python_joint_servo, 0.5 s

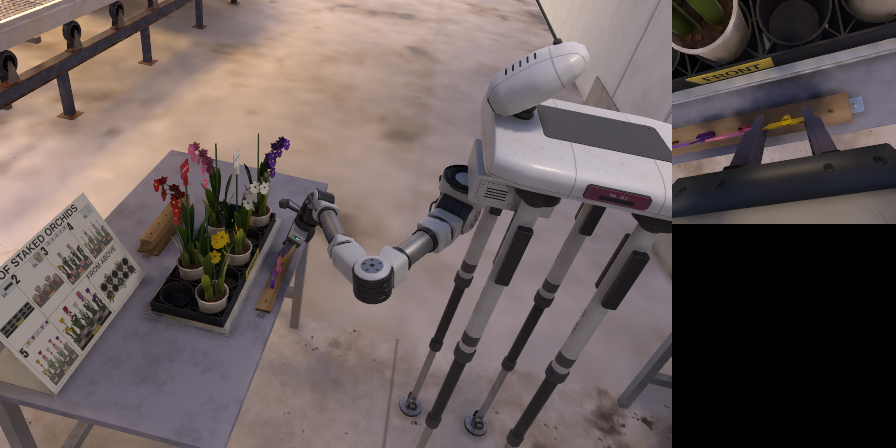R joints -64 85 99 127 123 76 -68, 710 -1 60, 42 0 -91, 0 -100 0, 43. Torso joints 679. Base. Camera 448 1187 1107, 8 -79 -61, -97 -19 13
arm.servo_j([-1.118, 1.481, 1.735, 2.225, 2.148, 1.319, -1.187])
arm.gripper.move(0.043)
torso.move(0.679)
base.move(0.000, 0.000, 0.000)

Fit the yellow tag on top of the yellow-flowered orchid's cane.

arm.servo_j([-1.126, 1.535, 1.635, 2.248, 2.040, 1.364, -1.171])
arm.gripper.move(0.037)
